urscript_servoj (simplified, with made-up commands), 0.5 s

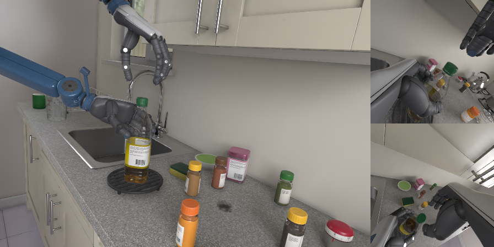R joints 60 -18 -92 93 24 -106 96, 461 375 361, 0 -1 -100, 100 8 0, 64, tips 21 24 177, 30 109 178, 6 109 178, -18 110 173, -39 113 155. L joints -43 21 10 113 65 -5 30, 457 377 182, 65 -62 -45, -69 -73 1, 74, tips 22 -22 176, 30 -117 178, 6 -119 178, -18 -113 173, -39 -116 155. Torso joints 794. Camera 615 -389 414, -1 97 -23, 99 4 12
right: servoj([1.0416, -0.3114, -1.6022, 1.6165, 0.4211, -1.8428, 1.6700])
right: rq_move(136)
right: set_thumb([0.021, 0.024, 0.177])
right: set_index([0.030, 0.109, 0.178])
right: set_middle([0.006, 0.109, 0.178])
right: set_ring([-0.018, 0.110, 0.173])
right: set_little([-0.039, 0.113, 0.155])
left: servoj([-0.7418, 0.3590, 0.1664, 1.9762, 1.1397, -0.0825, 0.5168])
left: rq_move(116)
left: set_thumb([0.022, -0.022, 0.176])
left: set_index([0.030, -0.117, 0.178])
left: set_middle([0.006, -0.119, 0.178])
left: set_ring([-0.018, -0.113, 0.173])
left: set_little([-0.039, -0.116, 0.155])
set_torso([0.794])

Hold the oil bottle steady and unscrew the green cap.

right: servoj([0.9998, -0.3166, -1.6098, 1.5907, 0.3748, -1.8179, 1.6606])
right: set_index([0.030, 0.109, 0.177])
left: servoj([-0.7407, 0.3682, 0.1604, 1.9690, 1.1453, -0.0741, 0.5168])
left: rq_move(143)
left: set_thumb([0.023, -0.041, 0.174])
left: set_index([0.030, -0.106, 0.177])
left: set_middle([0.006, -0.113, 0.177])
left: set_ring([-0.018, -0.111, 0.173])
